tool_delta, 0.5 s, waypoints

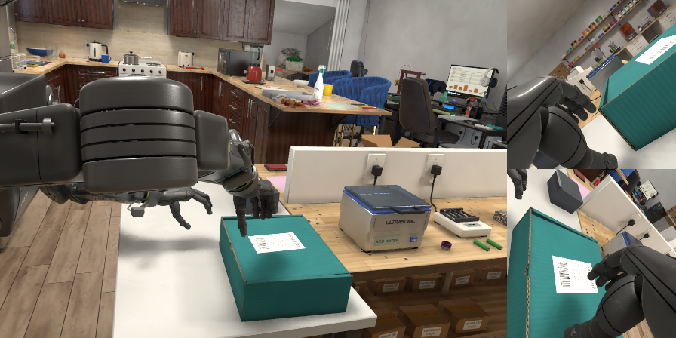R 26 340 695, 17 98 5, 40 -12 91, 59, tips 13 4 105, 18 75 106, 3 75 105, -11 76 102, -23 76 91. L -102 432 881, 57 81 16, -76 59 -27, 52, tips 13 -7 105, 18 -72 105, 3 -72 106, -11 -72 102, -23 -73 92. Base. Camera 1302, 3 31 95, 100 -9 0

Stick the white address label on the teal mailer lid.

R480407474495496538522t500488499i500511499m500511500r500511500l500510496 L414468494491499497518t500509500i500491500m501491500r500491500l500492497 B500500500
